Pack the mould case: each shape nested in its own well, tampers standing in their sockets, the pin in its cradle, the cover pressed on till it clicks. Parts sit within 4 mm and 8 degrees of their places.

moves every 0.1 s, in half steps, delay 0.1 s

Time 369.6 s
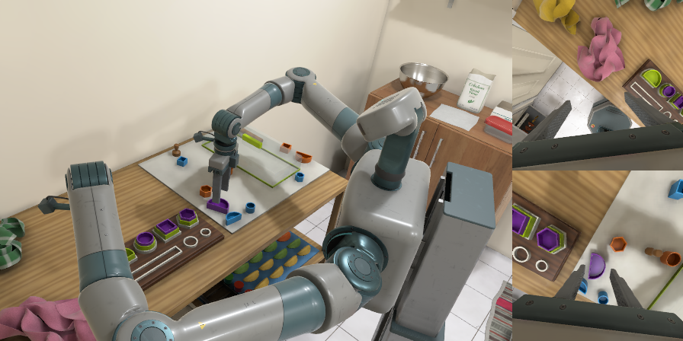C535 R497743554500600500533500594060e556666615 L440704423501600500488500599128e478653349

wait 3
R500500500
hold
hold
R503498500
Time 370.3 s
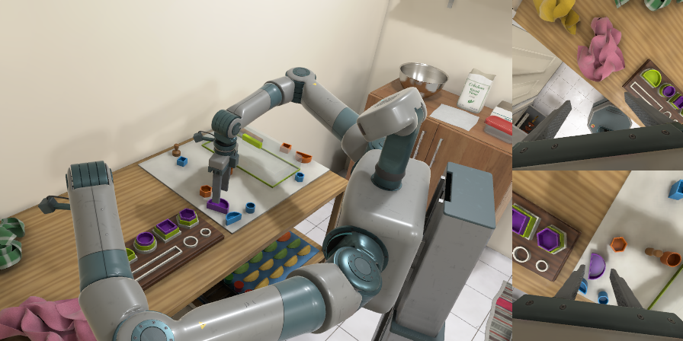C535 R497743554500600500533500594060e556667615 L440704423501600500488500599128e478653349

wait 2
R503510500
R501520501
R501530501
R501532501
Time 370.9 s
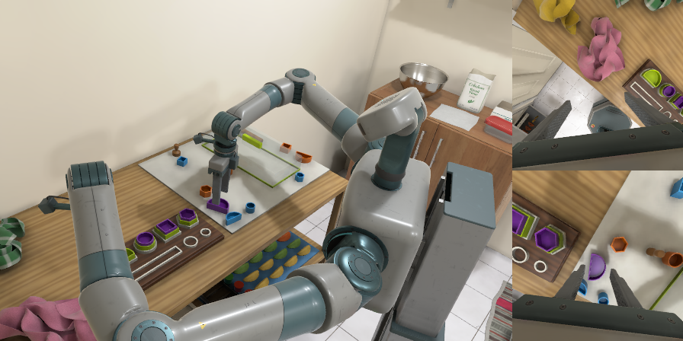C535 R497745554500600500533500594060e556667615 L440704423501600500488500599128e478653349

R501528499
R501524499
R503516500
R503510500
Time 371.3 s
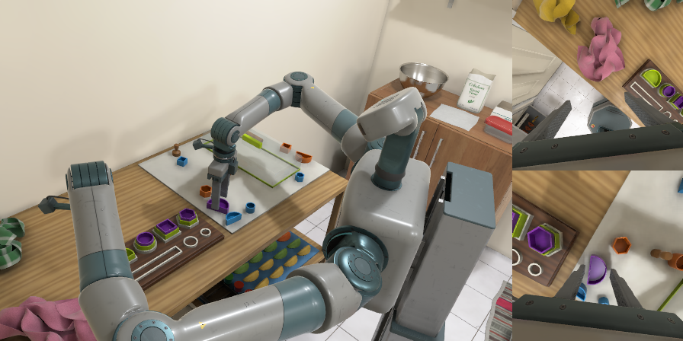C535 R497750554500600500533500594060e555670615 L440704423501600500488500599128e478653349

hold
hold
hold
R501500501500500500460
R501498501500500500460
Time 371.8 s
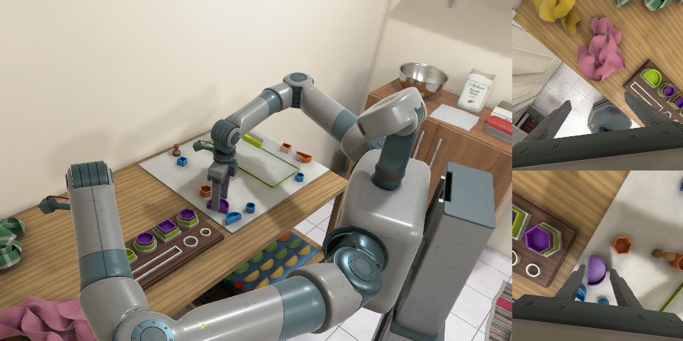C535 R497751554500600500533500594060e555671615 L440704423501600500488500599128e478653349

R501498501500502500460
R503498500500502500490
R503498500500500500490
R503498500500500500490
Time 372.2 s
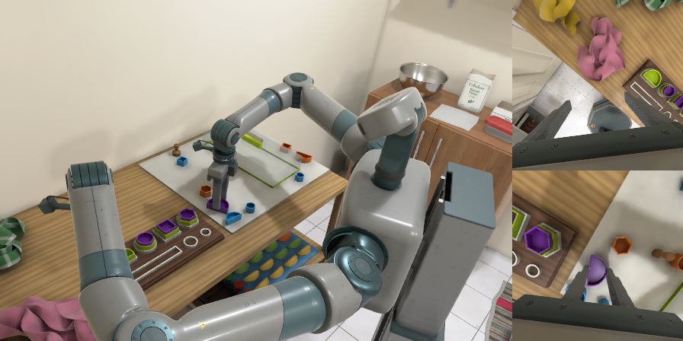C535 R497751554500600500534500594043e555671615 L440704423501600500488500599128e478653349

hold
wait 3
R500474497500494500500
R496450493500488500500
R481432477500476500500
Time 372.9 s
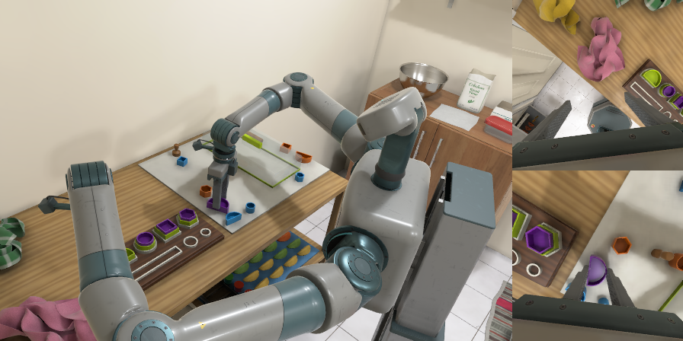C535 R497749554500600500532500595043e555671615 L440704423501600500488500599128e478653349

R463430458500468500500
R442438436500462500500e426460449
R430448420500460500500e410468434
R420460410500460500500e402478422
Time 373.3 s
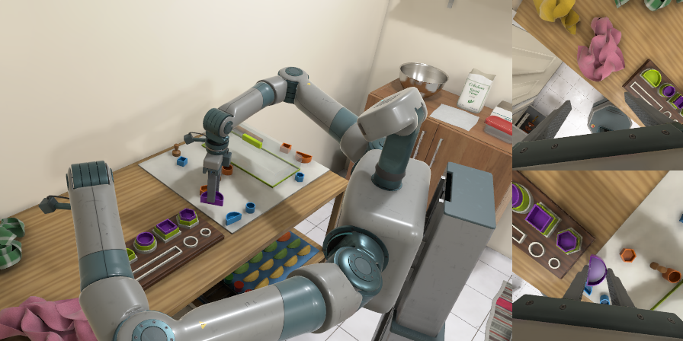C535 R490738546500600500514500599043e549665611 L440704423501600500488500599128e478653349

R416470406500460500500e402484414
R415480404500462503500
R413484406500462503500
R413486406500460503500
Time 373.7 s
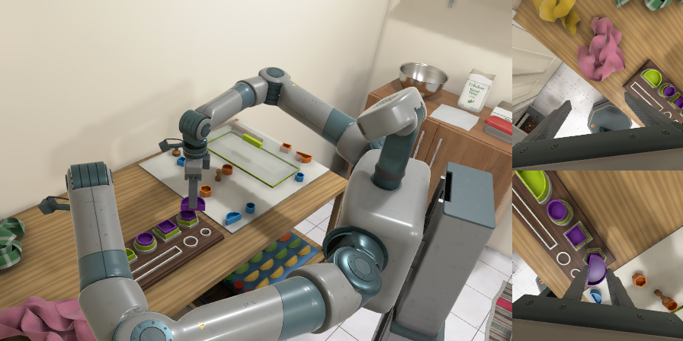C535 R475733531501600500491500600043e532661597 L440704423501600500488500599128e478652349

R413490406499460501500
R415494404500460503500
R415496404500460503500e429504388
R415498404500460503500
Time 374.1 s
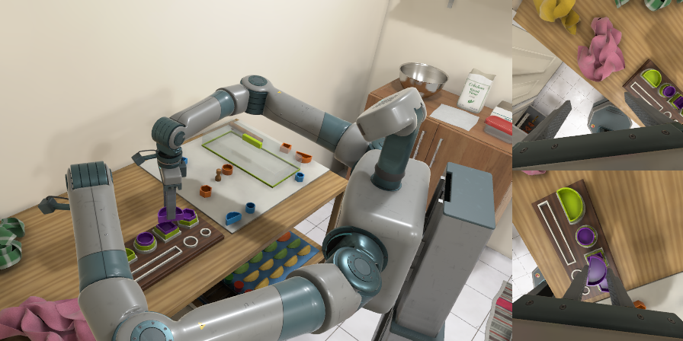C535 R460732514501600500468500595043e518662580 L440704423501600500488500599128e478652349

R412498404500460503500
R413504406500460503500
R413506406500460503500
R419514412500460503500
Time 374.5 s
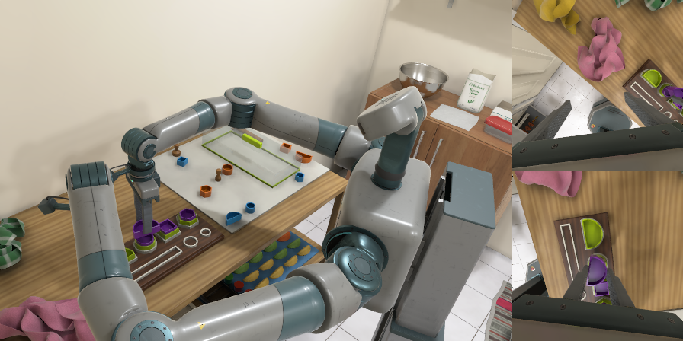C535 R445732498501600500446500584043e507663559 L440704423501600500488500599128e478652349

R427520420500462503500
R444528440500468503500
R463532461500474503500
R481526483500484503500e497514459
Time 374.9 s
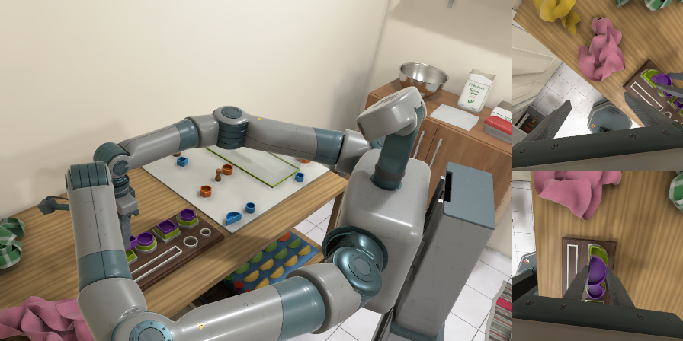C535 R433736484501600500429501571043e501667537 L440704423501600500488500599128e478652349

hold
R500502500500498503500
hold
hold
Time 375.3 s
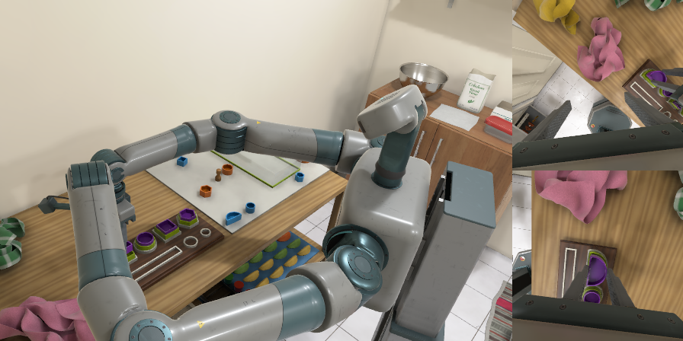C535 R431739483500600500426500567043e501668532 L440704423501600500488500599128e478651349

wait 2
R503496503
R504496504
hold
R506496503
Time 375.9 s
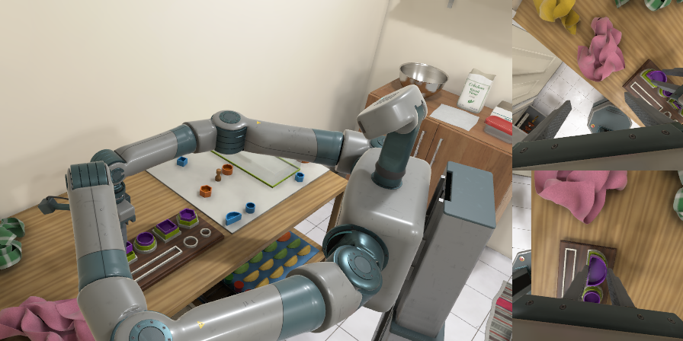C535 R431739483500600500426500567043e501668532 L440704423501600500488500599128e478652349

hold
hold
hold
R503500500
R504504499
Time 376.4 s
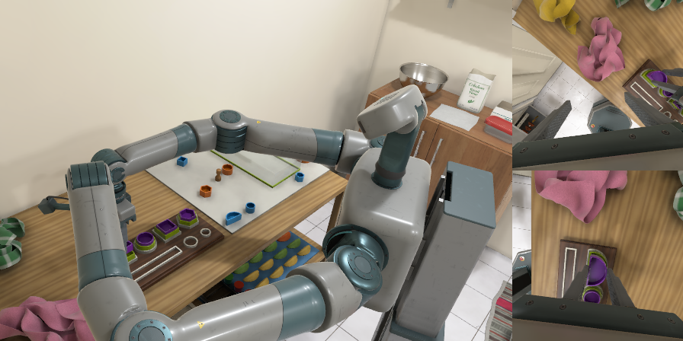C535 R431738483500600500426500567043e501668533 L440704423501600500488500599128e478652349

R504510499
R504514499
R504516502
R504518502
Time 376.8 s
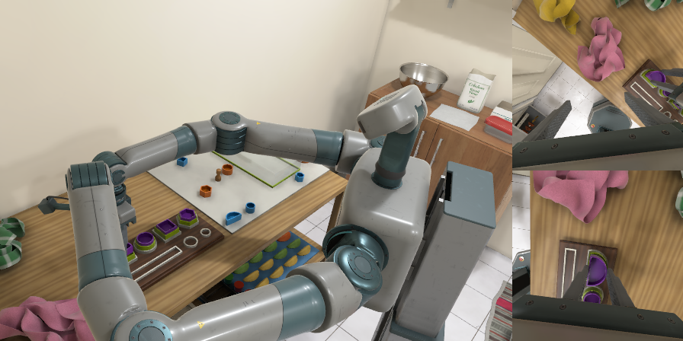C535 R431740483500600500426500567043e501669533 L440704423501600500488500599128e478652349

R504516502
R503516500
R503512500
R503510500
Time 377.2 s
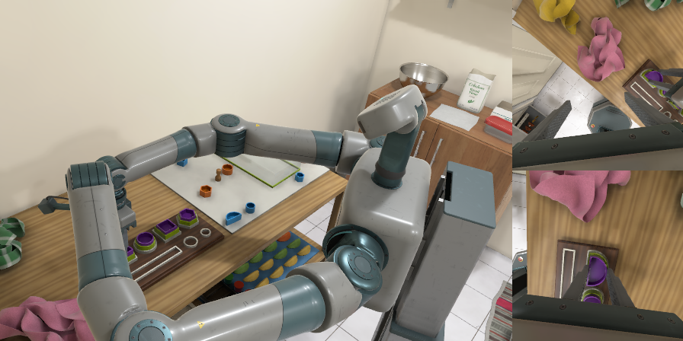C535 R431744483500600500426500567043e501671533 L440704423501600500488500599128e478651349

hold
hold
hold
R504498502500500500510
R504498502500500500509
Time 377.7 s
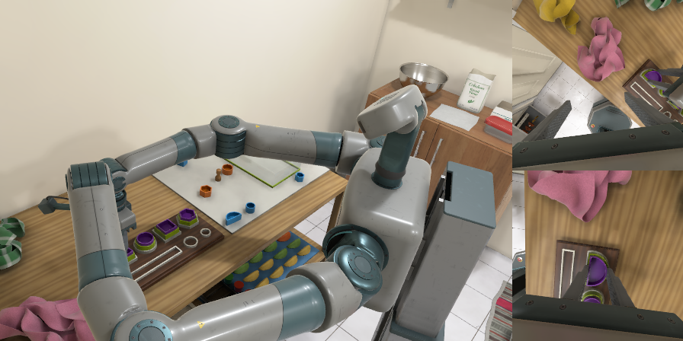C535 R431745483500600500426500567043e501672533 L440704423501600500488500599128e478651349

hold
hold
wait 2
R503474503
R505454509
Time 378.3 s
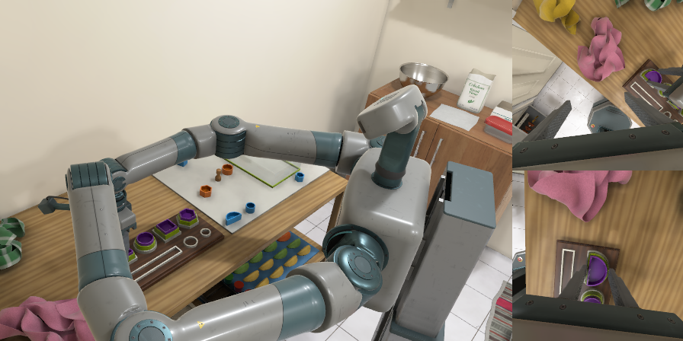C535 R431745483500600500426500567052e501672533 L440704423501600500488500599128e478652349

R519444529500504500500
R535452558500508500504
R553464588500514500500e523472608
R564474608500518500500
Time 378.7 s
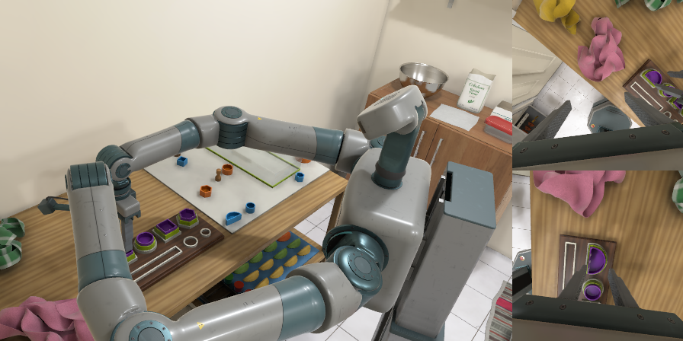C535 R434737488500600501428499569056e501668539 L440704423501600500488500599128e478651349

R570480618499520499500
R573486624499522499500
R573488624499522499500e556494629
R574492625499522499500e563490622
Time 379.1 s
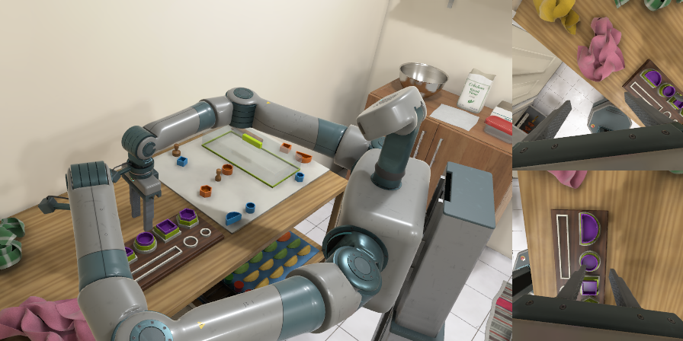C535 R445734508499600500436499577056e508665562 L440704423501600500488500599128e478652349

R574494625499522499500
R574498625500522497500
R574498625500522497500
R573498624500522497500
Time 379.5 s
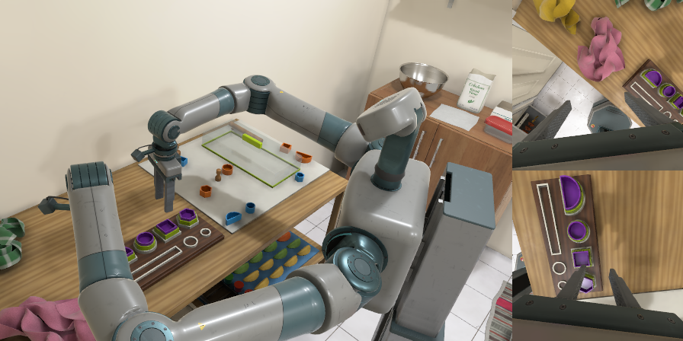C535 R458733529499600500447499585056e521663583 L440704423501600500488500599128e478653349

R574500625500522497500e587500594
R575500622500522497500
R573500624501522499500
R573502624500522500500
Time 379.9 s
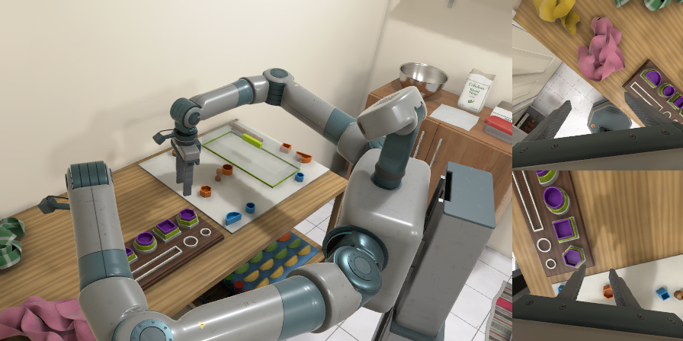C535 R470733550500600500458500591056e536663600 L440704423501600500488500599128e478652349

R573502624500522500500
R573502624500522500500e599506563
R573504624501522499500e602504558
R573506624501522499500e600504551
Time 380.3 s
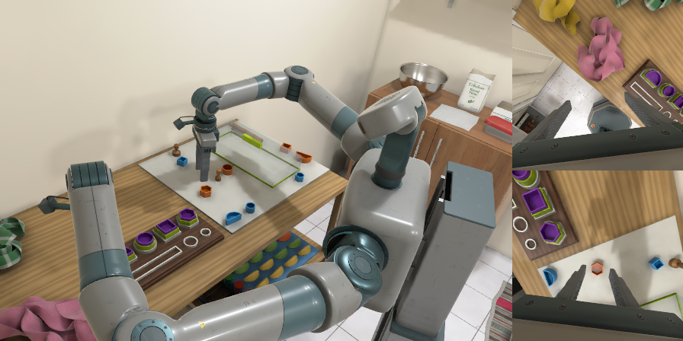C535 R482734571499600500471500596056e553665614 L440704423501600500488500599128e478652349

R573510621500522500500
R572512619499522499500
R568518612499522499500
R561522602501522499500
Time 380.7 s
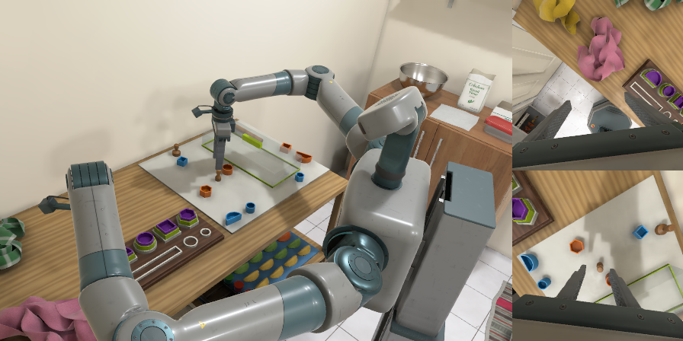C535 R494736592499600499483500599056e572666622 L440704423501600500488500599128e478652349

R545532573501518499500
R528536547501514499500
R515528522
hold
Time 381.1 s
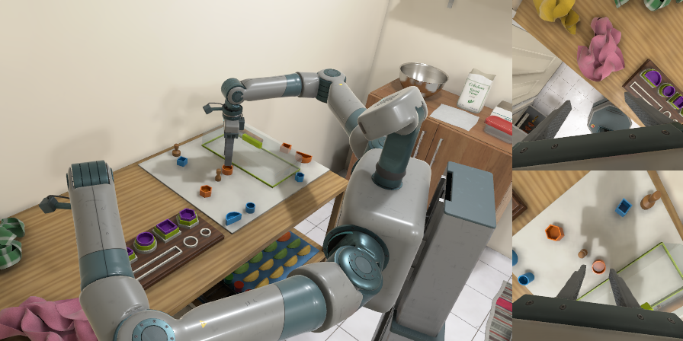C535 R501741604500600499494501600056e583669626 L440704424501600500488500599128e478652349

R503504500501502501500
R501500499
hold
hold
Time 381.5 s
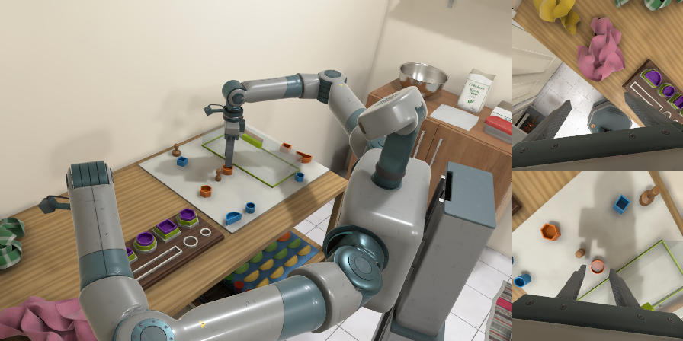C535 R502743605500600500495500600056e584670626 L440704423501600500488500599128e478652349

hold
hold
R500498497
hold
R500498497
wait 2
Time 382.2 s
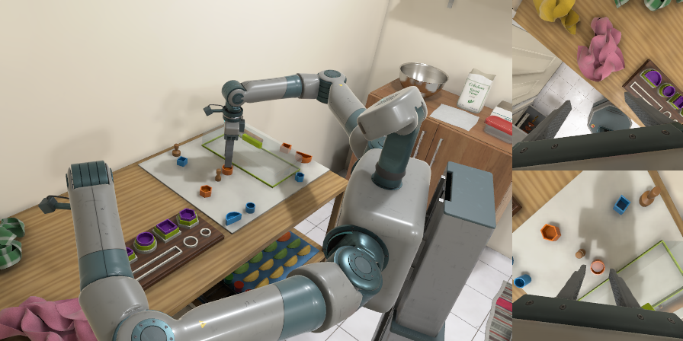C535 R501743604500600500495500600056e584670626 L440704423501600500488500599128e478652349

hold
R501510499e493500498
R503520500e493502498
R503530500
R503532500
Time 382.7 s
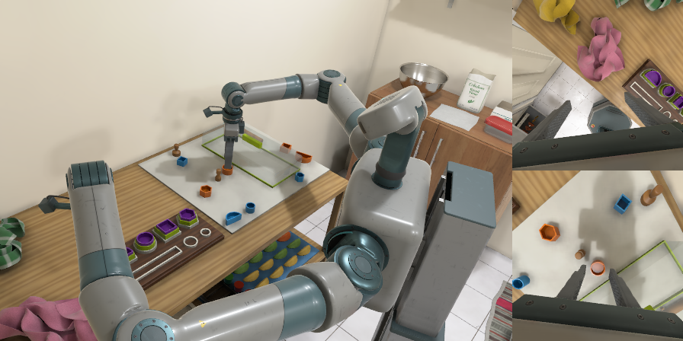C535 R501745604500600500495500600056e584670626 L440704423501600500488500599128e478652349

R503528500
R503522500
R503514500
R501510499
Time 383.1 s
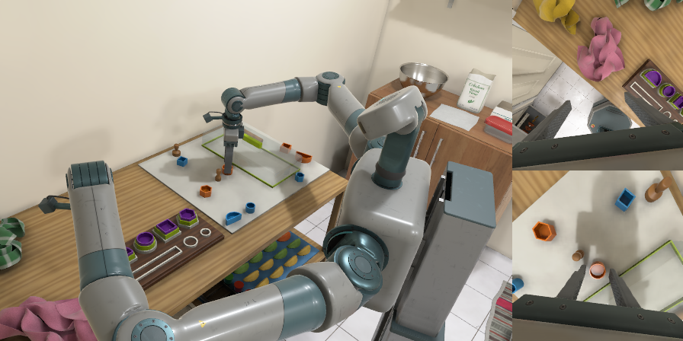C535 R501750605500600500495500600056e584672626 L440704424501600500488500599128e478652349

hold
hold
hold
R500498500500500500460
R503498500500500500460
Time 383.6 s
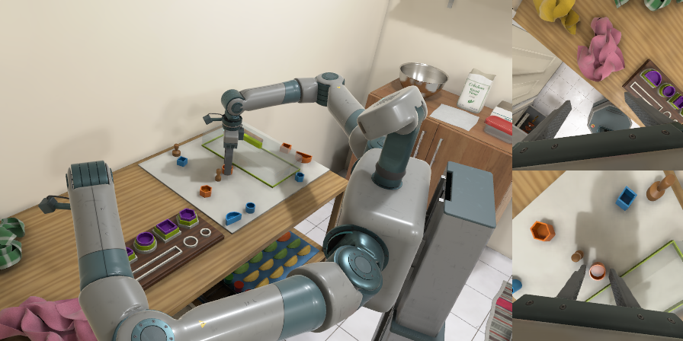C535 R501751604500600500495500600056e584673626 L440704423501600500488500599128e478652349

R503498500500500500460
R503498500500500500490
R501498499500500500490
R501498499500500500490
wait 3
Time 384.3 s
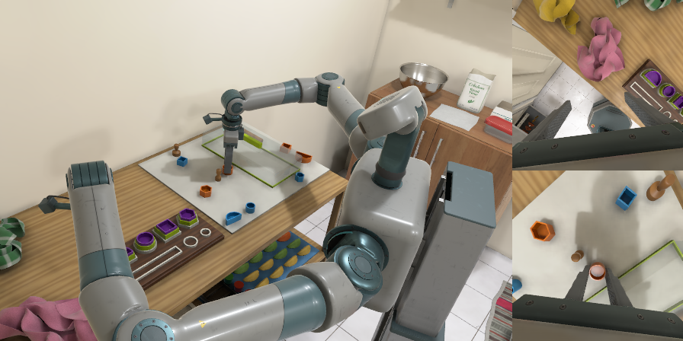C535 R501751605500600500495500600038e583673626 L440704423501600500488500599128e478652349

hold
R501470499
R500438497
R496406490
R493394481e483456494
R485406464
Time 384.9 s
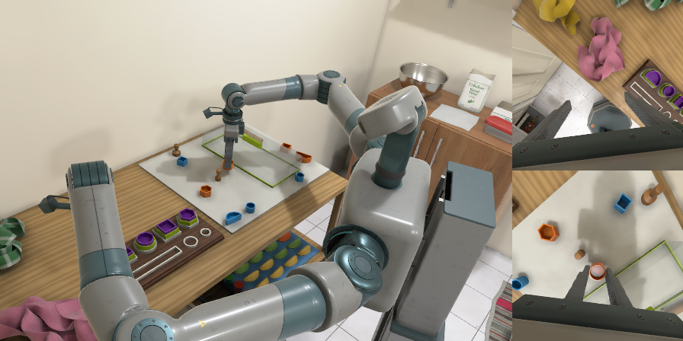C535 R501743604499600500495500600038e584670626 L440704424501600500488500599128e478652349

R475432447
R461462421
R450482401
R442494384e402488463
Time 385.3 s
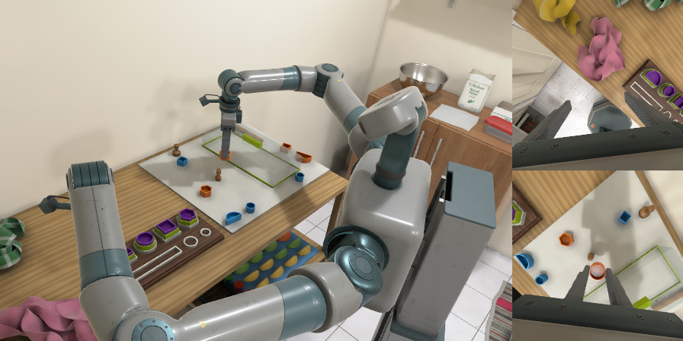C535 R497730596500600500495500600038e578664624 L440704423501600500488500599128e478652349

R440498375e395490456
R438496374e395486451
R438498374
R438498374
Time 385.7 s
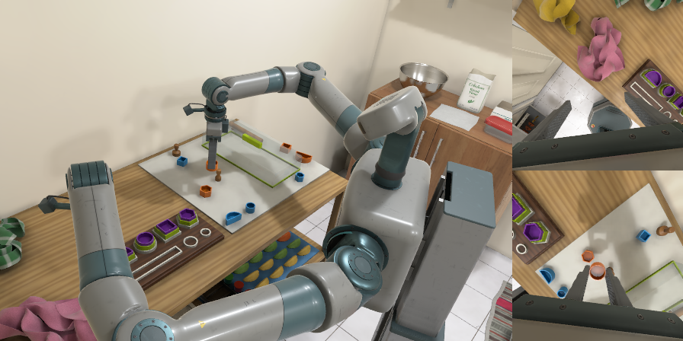C535 R486729576500600501495499600038e561662617 L440704423501600500488500599128e478652349

R438498374
R438498374
R437498375e402492420
R437498375
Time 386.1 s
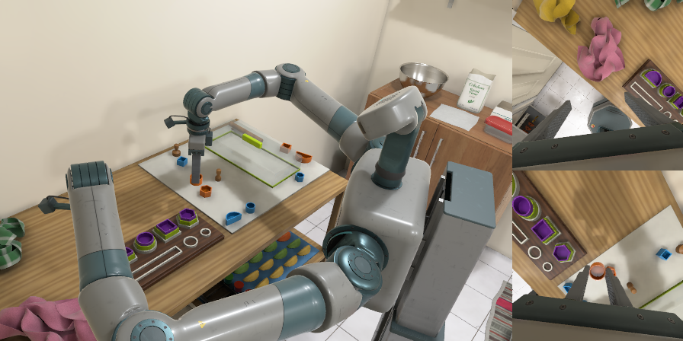C535 R475729555500600500495500600038e543661606 L440704423501600500488500599128e478652349

R437498375
R438500374
R440502375
R440506375
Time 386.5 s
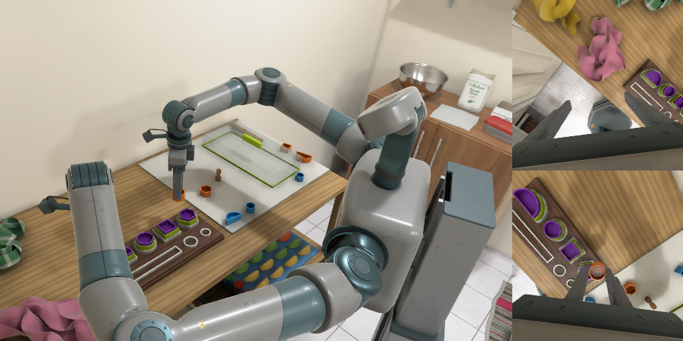C535 R464729533501600500495500600038e527660591 L440704423501600500488500599128e478652349

R438508377e425506386
R441514382e432508385
R446518391
R458526415
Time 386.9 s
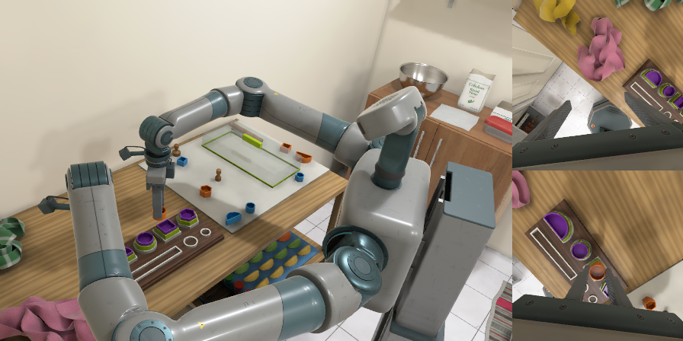C535 R453731512501600500495500600038e513661572 L440704423501600500488500599128e478652349

R472530441
R485524470
hold
hold
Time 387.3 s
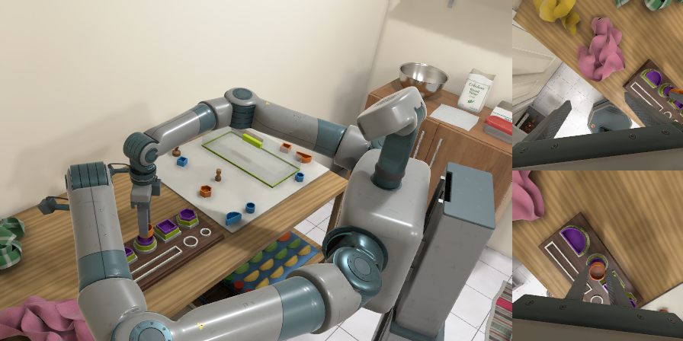C535 R447736500500600500495500600038e508664560 L440704423501600500488500599128e478652349

R503498500
hold
hold
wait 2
R504498504
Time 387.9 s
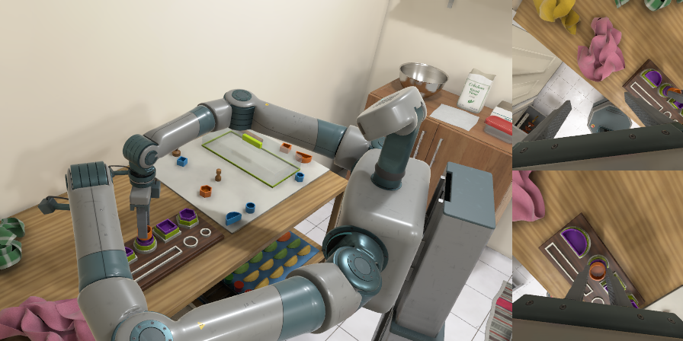C535 R446736500500600500495500600038e507665559 L440704423501600500488500599128e478652349

hold
hold
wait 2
R501500501
R503504503
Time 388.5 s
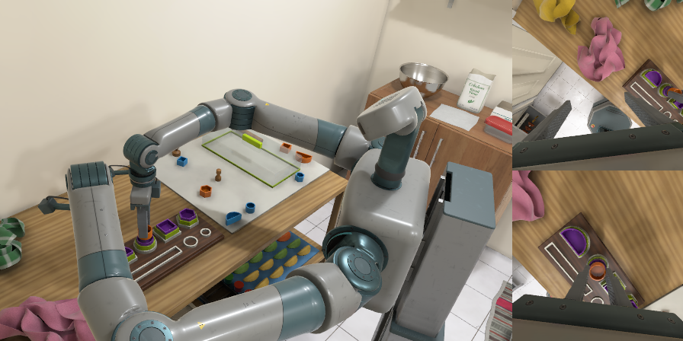C535 R447737500500600500495500600038e508665560 L440704423501600500488500599128e478652349

R503510503
R503514503
R503516500
R503518500
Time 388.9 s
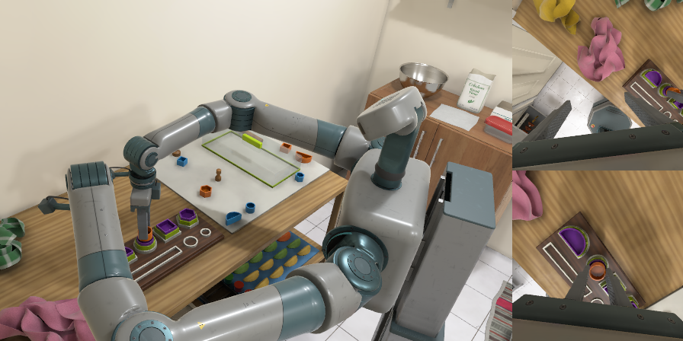C535 R446739500500600500495500600038e507666560 L440704423501600500488500599128e478652349

R503518500
R503516503
R503512503
R503510503
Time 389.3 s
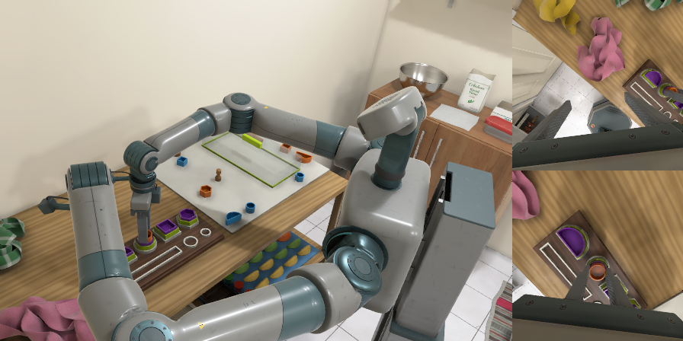C535 R446742500500600500495500600038e507668560 L440704423501600500488500599128e478652349

hold
hold
hold
R503498500500500500510
R503498500500500500509
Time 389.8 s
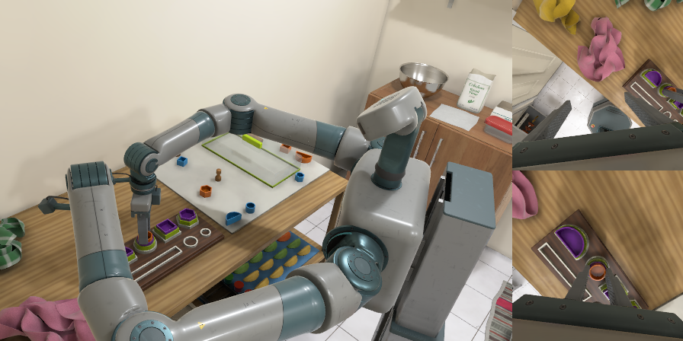C535 R446743500500600500495500600038e507669560 L440704423501600500488500599128e478652349

hold
hold
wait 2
R504476502
R507454507e504472504
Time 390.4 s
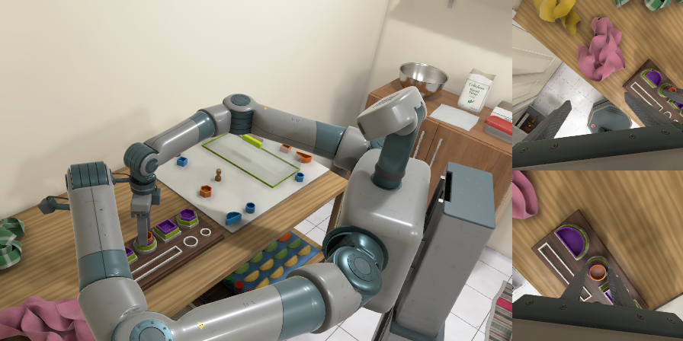C535 R447743500500600500495500600047e507669560 L440704423501600500488500599128e478652349

R522444529500502500500e515466530
R541448552500504500505e525466553
R560460578500506500500e544478587
R574468598500508500500e557484603
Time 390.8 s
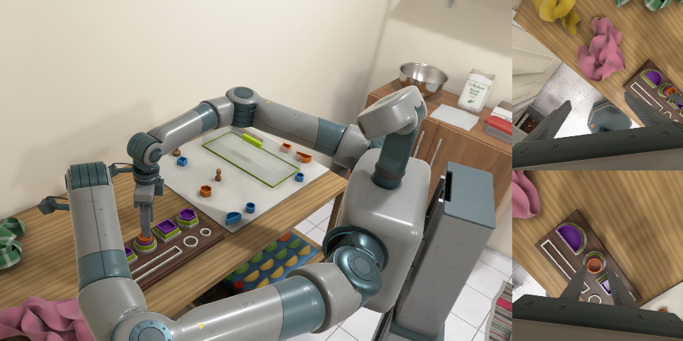C535 R449735504500600500496500600052e510664565 L440704423501600500488500599128e478652349

R581474608500510500500e568488612
R585478613499510499500e575490611
R588484613499510499500e581488605
R586486614500510497500
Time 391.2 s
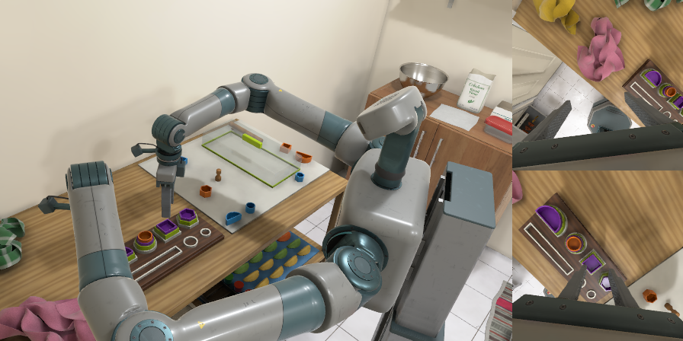C535 R462731521499600500501500600052e521660583 L440704423501600500488500599128e478652349

R587488616500510497500
R587488616500512497500
R587490616501512499500
R586492614501510499500
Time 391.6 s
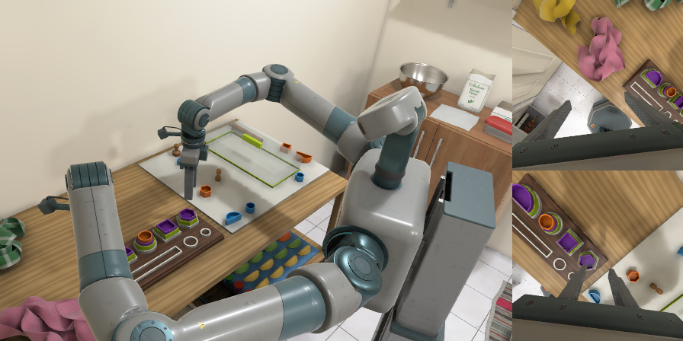C535 R476729540499600500507500600052e537659601 L440704423501600500488500599128e478652349

R586492614501510499500e610502575
R586492614499510499500e614502568
R588492613499510499500
R588494613500510497500
